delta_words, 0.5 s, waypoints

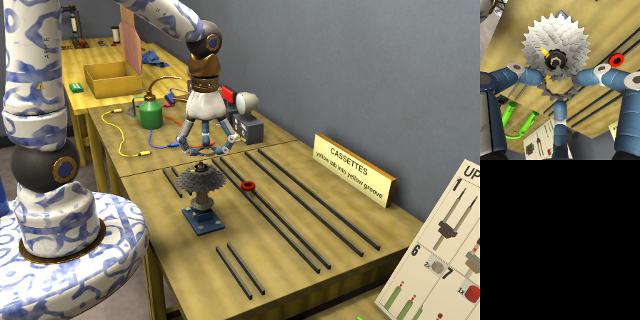R -69 408 824, 0 100 0, 80 0 60, 45, tips 0 -31 133, 26 15 133, -26 16 133. Base. Camera 603, 1 46 89, 100 -2 0

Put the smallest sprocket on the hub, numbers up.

R left 14 down 34 ccw 2 close 15t500504498i496499498m503497498 B500500500
